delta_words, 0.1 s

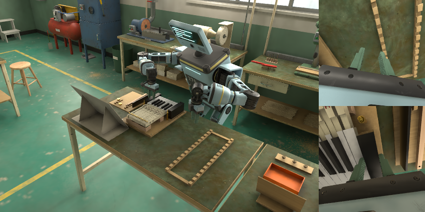R -48 936 1748, 0 100 0, -77 0 64, 36. L 235 859 1311, 0 100 0, 35 0 -94, 37. Base. Camera 1032, 1 50 86, 100 -1 0

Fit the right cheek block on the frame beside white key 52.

R left 1 down 2 tipaway 0 open 10 L right 0 B500500500
